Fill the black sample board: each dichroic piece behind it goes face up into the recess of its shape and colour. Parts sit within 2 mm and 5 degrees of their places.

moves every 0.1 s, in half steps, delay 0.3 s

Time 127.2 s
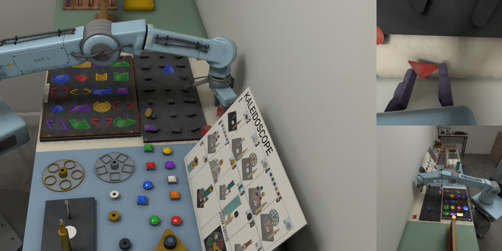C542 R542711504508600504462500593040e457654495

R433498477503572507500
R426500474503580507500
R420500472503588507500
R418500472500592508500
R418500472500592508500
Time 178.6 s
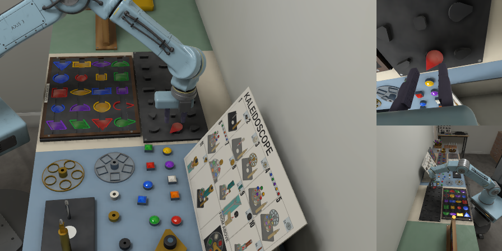C542 R513707479500600500600500503035e442622499

R499500494500540498500
R501500496500520498500
R500500500500506500500
hold
R500500500
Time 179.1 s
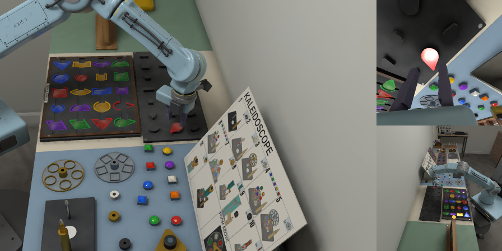C542 R513707475500600500582500443035e443625504

hold
R500506500
R497518497
R497524497
R498522498
R500518500
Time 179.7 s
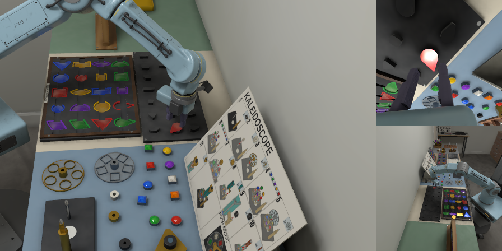C542 R513708475500600500580500440035e443625504

R500512500
R500508500
hold
hold
R500498500500500500493
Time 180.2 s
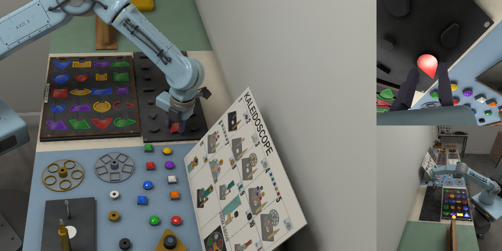C542 R512713475500600500580500441035e444627504

hold
hold
R500500500500500500496
hold
hold
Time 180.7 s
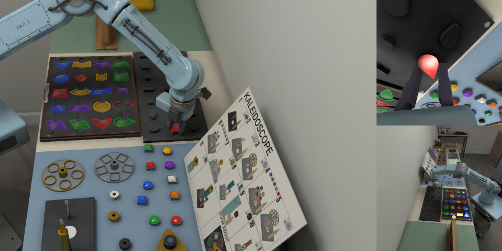C542 R512713475500600500580500441030e444628504

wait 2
R500496500
R500490500
R500484502500498500500
R495482505500490500500
R481486514500466500500
R466492523500444500500
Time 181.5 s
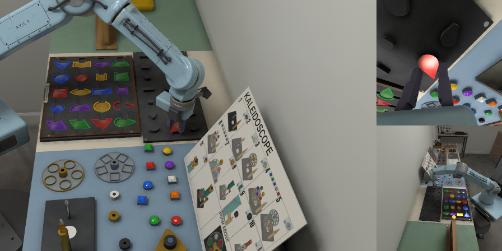C542 R512712475500600500580500440029e444627504

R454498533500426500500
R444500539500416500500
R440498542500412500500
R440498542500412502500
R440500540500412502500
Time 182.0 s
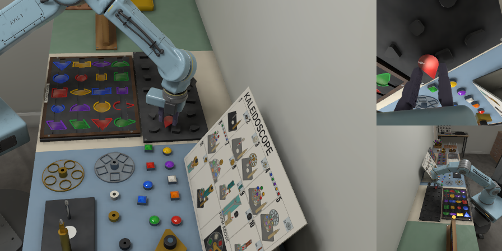C542 R506709480500600501597500476029e438619504

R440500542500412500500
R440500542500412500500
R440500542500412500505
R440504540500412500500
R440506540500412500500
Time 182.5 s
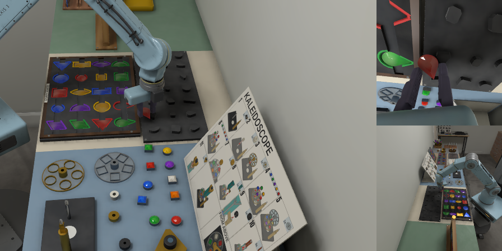C542 R489709491500600500583500556030e427606502

R446510540500416500500
R454510535500424500500
R469510522500446500500
R483508511500470500500
R493504505
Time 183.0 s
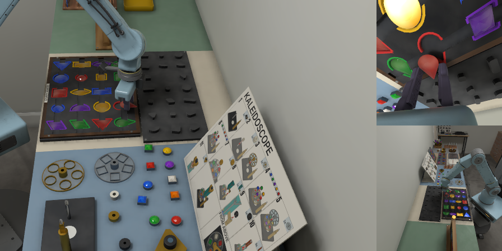C542 R473711503500600500514500599029e419599499

R498500502500498500500
hold
hold
R502506500500500500500
R502512498500498500500
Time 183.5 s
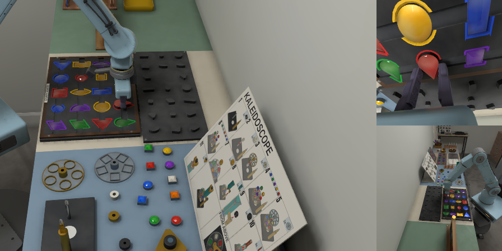C542 R468712506501600500486500599029e418598498

R502512498
R500508500
R500508502
R500508502
R500506500
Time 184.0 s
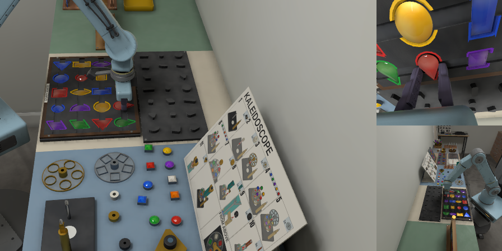C542 R469714506500600500486500599029e419599498

hold
hold
R500502500500500500510
R500502500500500500505
hold
hold
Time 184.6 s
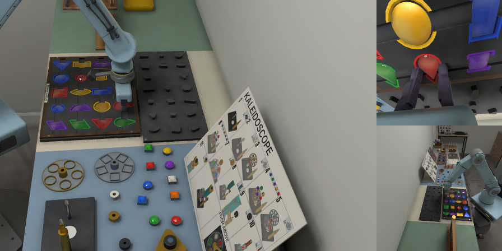C542 R469716506500600500486500599029e420599499

hold
hold
R500486500
R500464500
R500436502
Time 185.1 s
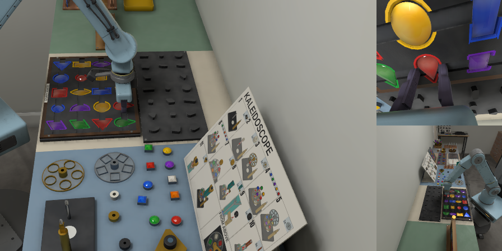C542 R469716506500600500486500599034e420600499

R498412502
R483402504500500500538
R457412509
R433438514
R416470519
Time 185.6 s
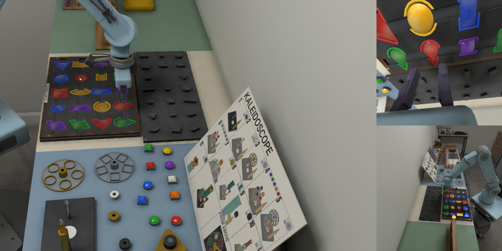C542 R468700506501600500486500599034e412594497

R423492516
R450500512
R476502505500502502500
R491500502
hold
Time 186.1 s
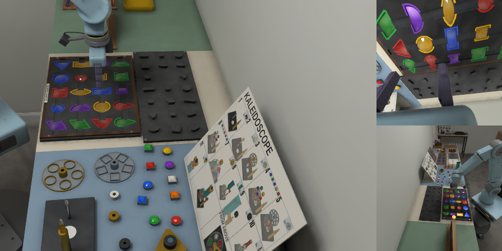C542 R450689510501600500486500599072e392584495

hold
hold
hold
hold
hold
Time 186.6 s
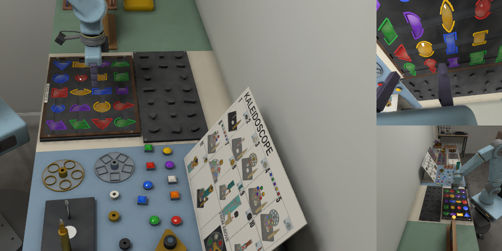C542 R448689511500600500487500599072e390583495

hold
hold
hold
hold
hold
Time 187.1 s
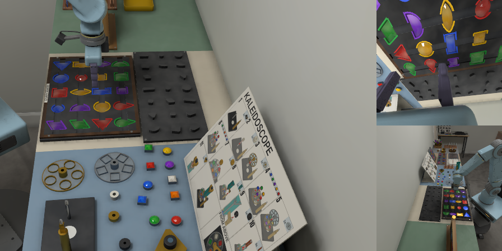C542 R448689511500600500487500599072e390583495

done
